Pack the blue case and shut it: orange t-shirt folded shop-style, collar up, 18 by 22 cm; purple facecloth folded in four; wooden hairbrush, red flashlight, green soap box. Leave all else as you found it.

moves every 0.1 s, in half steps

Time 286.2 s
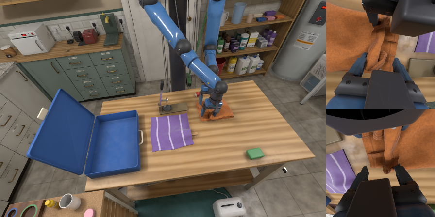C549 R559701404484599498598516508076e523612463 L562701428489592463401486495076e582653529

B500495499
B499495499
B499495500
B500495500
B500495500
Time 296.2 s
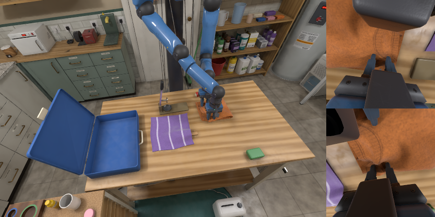C549 R565708402499600500600501508029e520618460 L560707431498598482400497492030e574665518

L499508498
hold
L499508498501500502504
hold
hold
R501502497500500500500 L501502497500500500500
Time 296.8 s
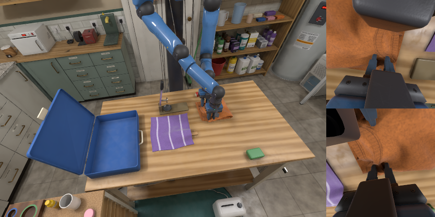C549 R565708402499600500600501508024e520618460 L560707431498598483400497492024e574665518

hold
hold
hold
hold
R498504501500500500490 L499504498500500500490
R497504499500500500490 L499504498500500500490
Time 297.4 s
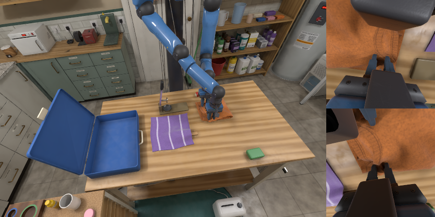C549 R566708402499600500600501508024e520619460 L560707431498598482400497492024e573665518

R497504499501500502490 L499504498501500502490
R498504501501500502490
R500504500500500500493
R498504501500500500495 L502502499500500500493
L500502500500500500493
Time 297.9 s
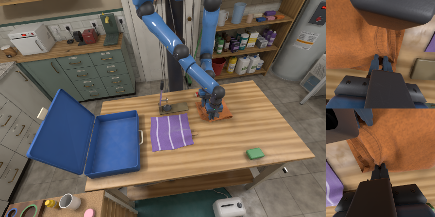C549 R566707402499600500600501508006e520618459 L560707430498598483400496492014e574665518

L500504500500500500493
L500504500500500500495
L502502499
hold
hold
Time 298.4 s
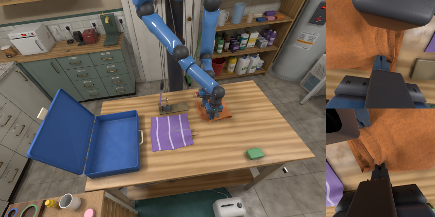C549 R565707402499600500600501508006e520619460 L560707430498598483400496492004e574665518

hold
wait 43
R498500501e502492499 L500500500
R498488501e502480499 L500486500e501484502
R500472500e502468499 L500472500500500500490e501470502
R501462502500500500490e499464503 L501462502e500462500
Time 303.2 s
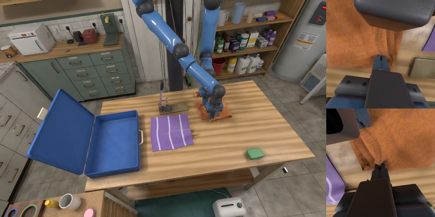C549 R565704402499600500600501508006e520615459 L560703430498598483400496492004e574662518

R501464502e501462502 L501464502e500462500
R499478503e500474500 L500478500e500476500
Re500492500
hold
hold
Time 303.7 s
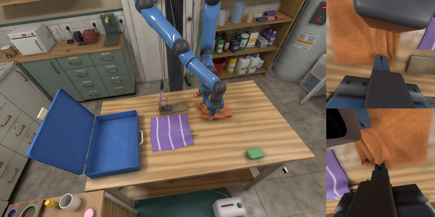C549 R565700402499600500600501508005e520610460 L560698430498598483400496492004e574657518

hold
hold
L499498503
hold
hold
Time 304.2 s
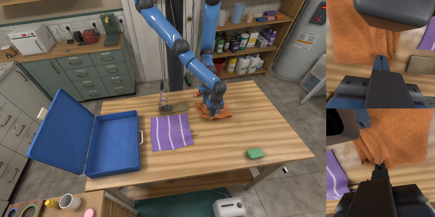C549 R565699402499600500600501508005e520610459 L560698430498598483400496492004e574657518

hold
L499500507503500498500
R500498500 L498498517504502495500
R500496500499500498500 L497498520503502494500
L497498520504500495500
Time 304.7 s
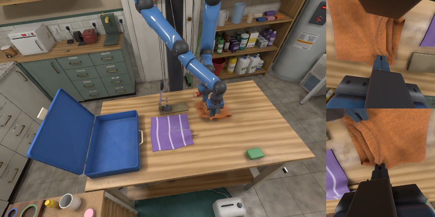C549 R566699402499600500600501508005e519612460 L560698433501599485400500493004e573657519

hold
L499500503502500499500
hold
hold
hold
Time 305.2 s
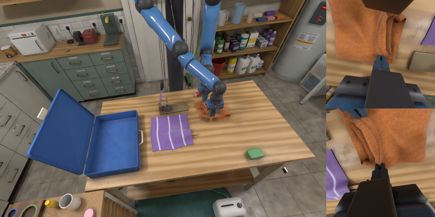C549 R566699402499600500600501508005e519613461 L560698434502599486400501493004e573657519

R500502500e498506501 L499504503
R500516500e498520501 L499516503e500516500
R498530501e498532501 L498530501e500530500
R500534500e498536501 L500534500e499534498
R501526497e500528500 L500526500e499528498
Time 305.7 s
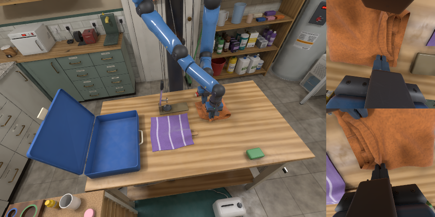C549 R565705402499600500600501508005e519619461 L559705434502599486400501493004e573662519

hold
R500502500
hold
hold
hold
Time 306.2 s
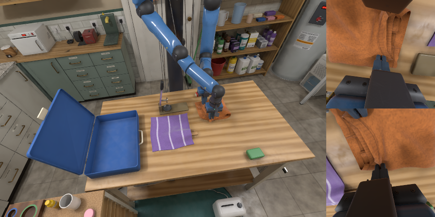C549 R565706402499600500600501508005e519620461 L559705434502599486400501493004e573664519

hold
R500502500 L500502500
R500502500 L500504500
hold
R500502500
hold
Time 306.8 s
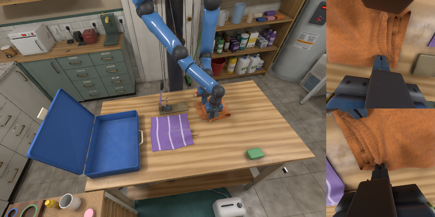C549 R565706402500600500600501508005e519620461 L559705434502599486400501493004e573664519

hold
L501504502
R500502500
L500502500
R502502499
hold
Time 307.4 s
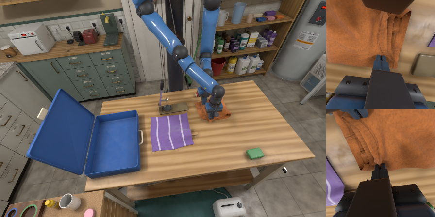C549 R565706402499600500600501508005e519619460 L559706434502599486400501493004e573664519

R500502500
hold
hold
R500502500500500500510 L501502502500500500510
R500502500500500500507 L500502500500500500508
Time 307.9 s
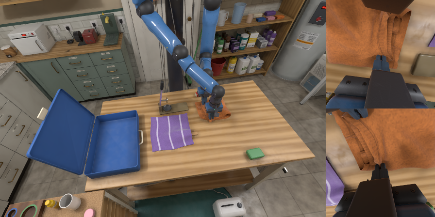C549 R565707402499600500600501508005e519619460 L559706434502599486400501493004e573664519

hold
hold
hold
hold
hold
hold
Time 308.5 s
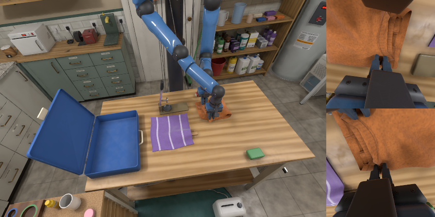C549 R565707402499600500600501508012e519619460 L559706434502599486400501493012e573664519

L500500500
hold
L500502500
hold
hold
hold
L500502500
hold
hold
L500502500
hold
hold
L500502500
hold
hold
hold
L500502500
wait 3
L501504502
hold
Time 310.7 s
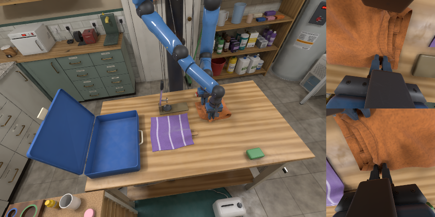C549 R565707402499600500600501508012e519619460 L559707434502599486400501492012e573664520

L500502500
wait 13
L500504500
hold
L500502500
hold
hold
hold
R500500500500500500507 L501502502502500499507
hold
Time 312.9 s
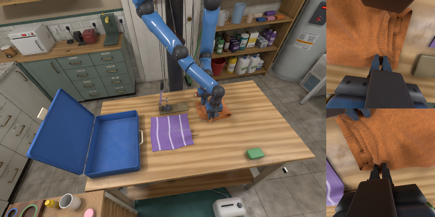C549 R565707402499600500600501508012e519619460 L559707434502599486400501492012e573664519

L500502500
hold
R502502499500500500507 L500500500500500500507
hold
R500500500
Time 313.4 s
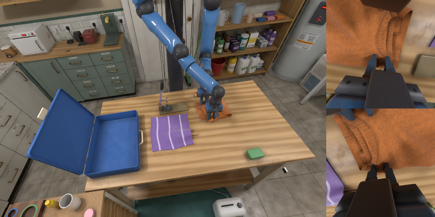C549 R565707402499600500600501508026e520617459 L559707434502599486400501492026e573664519

R500502500 L500502500
R500502500 L500502500
R500502500
hold
R500502500
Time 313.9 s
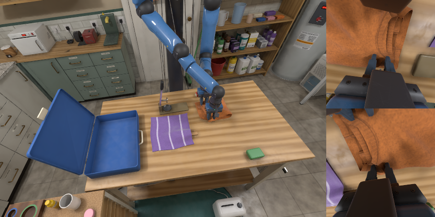C549 R565707402500600500600500508026e520616459 L559707434502599486400501492026e573664519

R500504500
L500502500
hold
R500504500500500500500
hold
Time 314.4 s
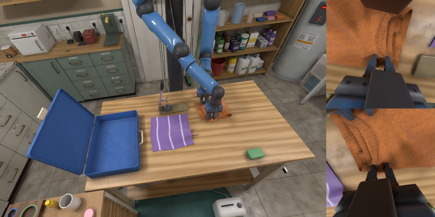C549 R565708402500600500600500508026e520615459 L559707434502599486400501492026e573664519

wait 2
L502504499
hold
L500500500
L500500500
hold
L502504499
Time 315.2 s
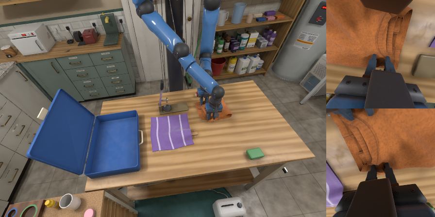C549 R565708402500600500600500508026e520615459 L559707434502599486400501492026e573664519

R498504501
L500502500
R500502500
hold
hold
R498504501
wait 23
R499504503500500500506 L502504499501500502507
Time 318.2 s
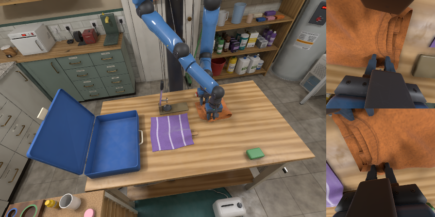C549 R565708402500600500600500508026e520615459 L559707434502599486400501492026e573664519

hold
L500502500500500500500
hold
R500502500500500500508 L501502502500500500507
hold
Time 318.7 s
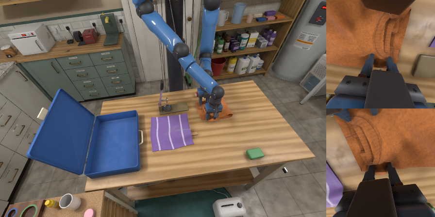C549 R565708402500600500600500508040e520615459 L559707434502599486400501493039e573664519

R501504502500500500507 L502502499500500500507
hold
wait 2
R498504501 L502504499
hold
hold
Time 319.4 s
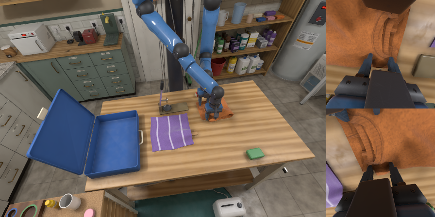C549 R565708402500600500600500508047e520615459 L559707434502599486400501493046e573664519

R500502500501500502504e502492499 L500500500500500500503
R500494500e493520508 L500494500
R500484500500502500509e481554522 L500486500499500498505
R497484502501502497500 L500484500496500497500
R495486503 L499488503496500497500
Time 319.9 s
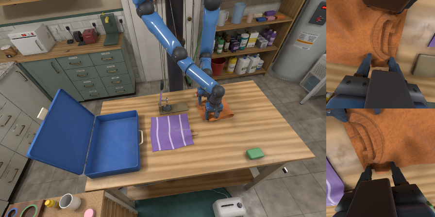C549 R565705402501600500600499507056e517623462 L559705434503599485400502493051e573664520

R493492504501500497500 L496492505495498496500
R493498504501500497505 L495496507495498496503
R491500505500500496500 L492500511496500497500
R490500506502500495503 L492502514496500497500
R492504507502500495500 L494502510495500496500
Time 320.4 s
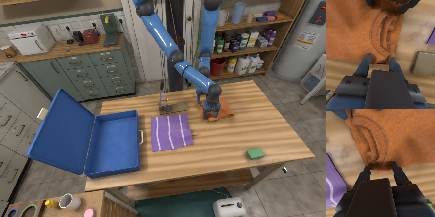C549 R563705403504600501600496507064e513630465 L558704437506598481400505492054e573665523

R496502505 L495502507495500496500
R497504502 L497506504
R498508501 L501508502499500498500
R500512500501500497500 L500510500
R500512500 L500512500
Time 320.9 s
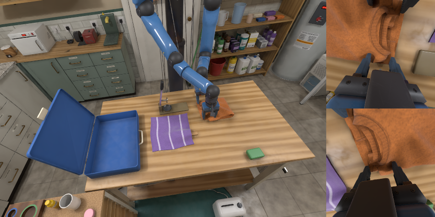C549 R562706404507600501600493507064e512632466 L557706438509597479401507492054e574665525

R500508500500500500500 L500508500
hold
hold
hold
R500502500 L500502500
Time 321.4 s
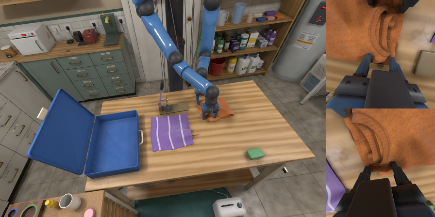C549 R562707404507600501600493507064e512631465 L557707438509597479401507492054e574665526

R500504500
R500504500 L500504500
R500504500
R500504500 L500502500
R500506500 L500504500
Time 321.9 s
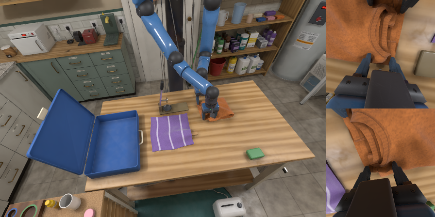C549 R562708404507600501599493507064e512631465 L557708438509597479401507492054e574665526

hold
L502504499
R500506500 L501504497
hold
R500508500 L502506499
hold
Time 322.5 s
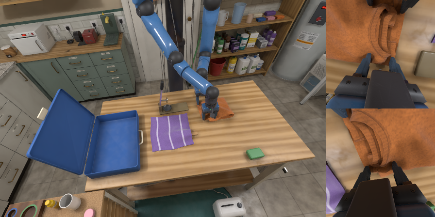C549 R563708404507600501599493507064e512631465 L557708437509597478401507492054e574665525

hold
hold
R501508502500500500494 L502506499502500499497
R503508501 L503506498
R505508502502500499490 L506506499501500497492
R505508502 L507506501
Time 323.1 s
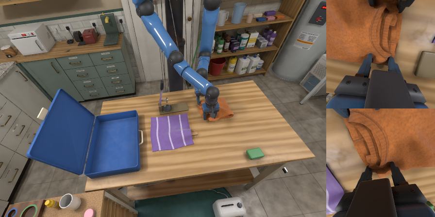C549 R563708404507600501599493508054e513630465 L558708437509597479401508492047e574665525

R505508502502500499494 L507506501501500497495
R505508502501500497500 L509506500
R505508502499500498495 L507506501501500497496
R505510502 L507506501
R505510502502500499495 L507506501501498497495
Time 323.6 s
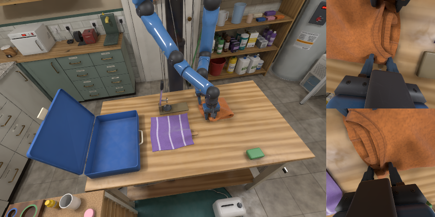C549 R565708404509600501599491507039e513630465 L559708437511597479401509492034e574665526

R506510503501500497500 L509506500
R505508502501500497495 L509506500501500497496
R506508503 L509506500503500496500
R505510502501500497495 L509506500503500496495
R507510501503500496500
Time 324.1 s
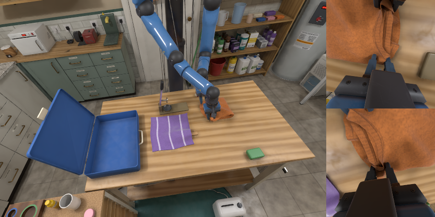C549 R566708404512599501599488508029e513630464 L560708437513597479401511492026e574665525

R505508502503500496494 L507506501501498497496
R506508503500500496500 L509508500502498495500
R505510502502500495495 L509506500502500495495
R505510502502500495500 L509506500502500495500
R505508502501500493494 L509506500502498495495
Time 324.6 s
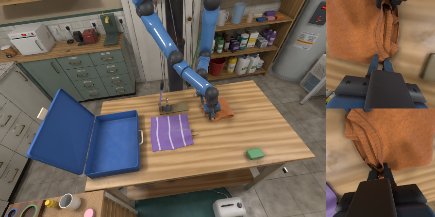C549 R568708404516599502598483507020e512630464 L562708438516596479402515491018e573665525

R505508502502500492500 L507506501502498492500
R505508502502500492494 L507506501502500492496
R507508501501500493500 L509506500502500495500
R508508502500500496495 L510506501501498497496
R508508502 L510506501
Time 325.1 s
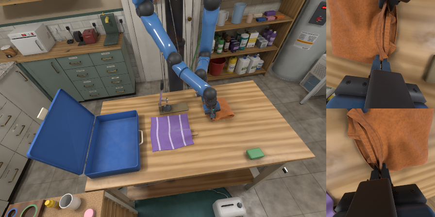C549 R569708404523597503597477507010e510632465 L563708438521596480402520490008e573665525

R506508503502500499495 L507506501502500499500
R504508503502500499495
L504506500
hold
R503510501
hold
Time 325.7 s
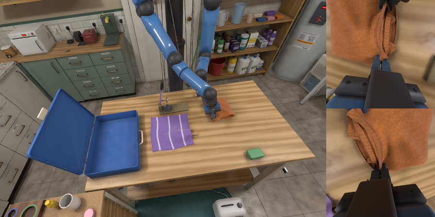C549 R570708404524597503597476507009e511632465 L563708438522596480402520491008e573665525

hold
hold
R501508502 L504508500
hold
hold
R503510501 L503506501
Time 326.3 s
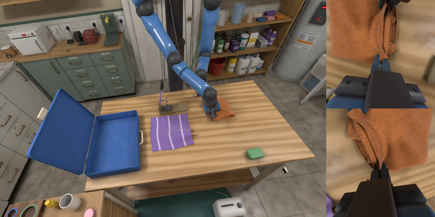C549 R570708404524597503597476507009e511632465 L563708438521596480402520491008e573665525

hold
L504508500
hold
R501508502
hold
L503506501
R501510502
